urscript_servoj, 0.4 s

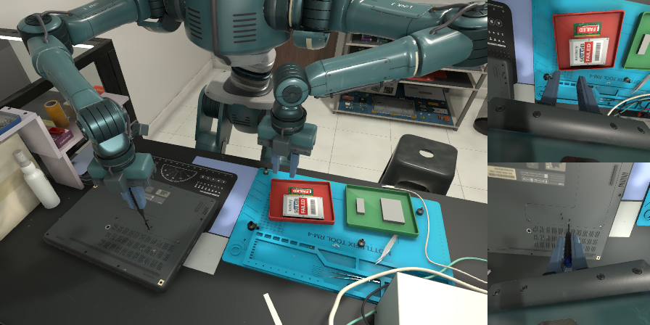R joints 88 18 -100 79 -89 79 -135, 505 -52 130, -2 1 -100, -28 96 1, 10. L joints 99 61 -112 132 -95 77 -112, 329 224 150, -2 0 -100, 4 100 0, 28. Torso joints 415. Base. Camera 824 327 625, -69 -28 -67, -35 94 -3
servoj([1.5313, 0.3071, -1.7434, 1.3815, -1.5535, 1.3831, -2.3504]) # right
rq_move(232) # right
servoj([1.7355, 1.0656, -1.9572, 2.2972, -1.6597, 1.3462, -1.9577]) # left
rq_move(190) # left
set_torso([0.415])
set_base([0.000, 0.000, 0.0000])

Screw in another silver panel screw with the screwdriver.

servoj([1.5265, 0.3034, -1.7362, 1.3745, -1.5588, 1.3942, -2.8834]) # right
rq_move(255) # right
set_base([0.000, 0.000, -0.0003])
